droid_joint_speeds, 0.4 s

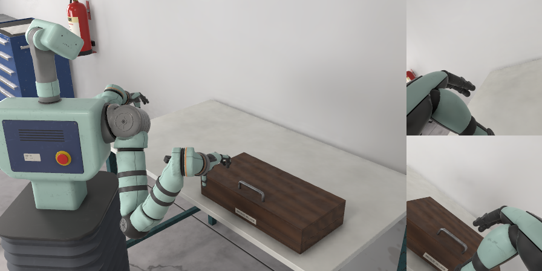R joints -27 4 125 134 145 -132 33, -41 -503 257, 41 -10 -90, 67 -64 38, 80, tips 13 -7 104, 18 86 105, 3 85 105. L joints 60 -1 -47 93 28 -98 104, 497 -167 239, 33 -37 -87, -93 0 -36, 80, tips 13 7 104, 18 -86 105, 3 -85 105. Torso joints 312. Base. Camera -1218 -602 953, 90 10 -43, 10 -99 -3

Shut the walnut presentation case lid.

done
